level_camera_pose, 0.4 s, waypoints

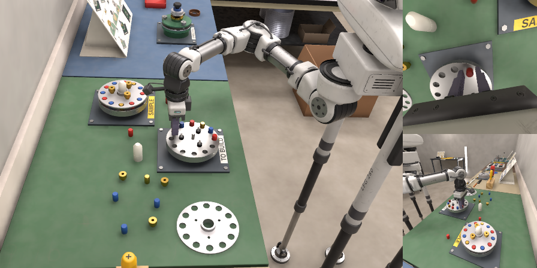R -19 804 954, 0 100 0, -12 0 99, 26. Base. Camera 1729, 5 65 76, 100 -8 0
R495701488500600500488500599026 B500500500

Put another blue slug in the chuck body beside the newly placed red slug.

R495698488500600500488500599026 B499500500
